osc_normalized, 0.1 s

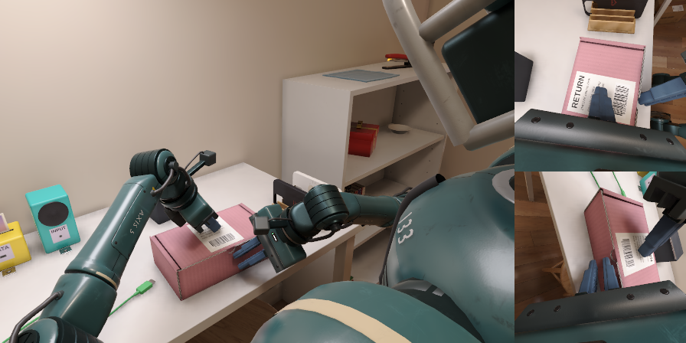R 441 14 52, 62 38 -68, 75 -6 65, 12. L 532 20 88, 11 -56 -82, -98 7 -18, 0. Base. Camera 4 331 485, 70 -58 -42, -64 -77 -2

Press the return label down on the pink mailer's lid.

[0.000, 0.000, 0.000, 0.000, 0.000, 0.000, 0.78, -0.058, 0.003, -0.002, 0.000, 0.000, 0.000, 0.99, 0.000, 0.000, 0.000]
